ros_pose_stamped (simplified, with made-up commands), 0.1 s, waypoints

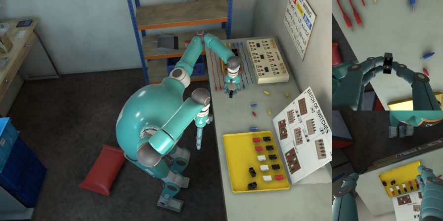R 319 -190 1153, 0 0 -100, 0 100 0, 126, tips 0 -75 146, 12 74 147, -12 74 147. L 381 339 908, 0 -2 -100, 100 -6 0, 15, tips 0 16 145, 12 -15 146, -12 -16 146. Base. Camera 513 -949 2188, -28 61 -74, 95 30 -12
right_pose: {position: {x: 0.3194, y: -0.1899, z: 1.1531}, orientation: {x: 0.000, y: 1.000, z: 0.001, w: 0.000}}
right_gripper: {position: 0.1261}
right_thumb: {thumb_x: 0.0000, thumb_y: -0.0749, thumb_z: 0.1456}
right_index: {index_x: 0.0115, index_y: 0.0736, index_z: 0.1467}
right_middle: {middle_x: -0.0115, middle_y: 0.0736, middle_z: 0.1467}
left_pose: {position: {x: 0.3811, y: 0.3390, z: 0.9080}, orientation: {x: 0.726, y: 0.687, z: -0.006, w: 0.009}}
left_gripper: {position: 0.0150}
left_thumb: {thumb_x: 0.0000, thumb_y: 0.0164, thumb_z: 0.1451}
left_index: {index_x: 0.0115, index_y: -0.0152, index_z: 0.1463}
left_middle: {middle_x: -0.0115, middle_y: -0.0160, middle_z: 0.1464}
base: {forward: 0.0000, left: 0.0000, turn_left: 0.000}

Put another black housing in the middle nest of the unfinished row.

right_pose: {position: {x: 0.3195, y: -0.1901, z: 1.1532}, orientation: {x: 0.000, y: 1.000, z: 0.000, w: 0.000}}
left_pose: {position: {x: 0.3611, y: 0.4287, z: 0.9079}, orientation: {x: 0.565, y: 0.825, z: -0.006, w: 0.009}}
left_gripper: {position: 0.0009}
left_thumb: {thumb_x: 0.0000, thumb_y: 0.0114, thumb_z: 0.1431}
left_index: {index_x: 0.0115, index_y: -0.0112, index_z: 0.1453}
left_middle: {middle_x: -0.0115, middle_y: -0.0120, middle_z: 0.1444}
base: {forward: 0.0001, left: 0.0004, turn_left: 0.000}
